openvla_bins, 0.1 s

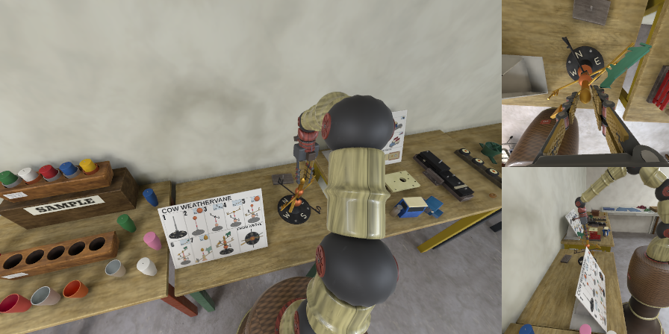R 234 52 924, 6 80 60, 94 -24 23, 30. Base. Camera 1741, 0 -67 -74

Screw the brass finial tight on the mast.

127 129 127 132 98 99 59 128 128 128
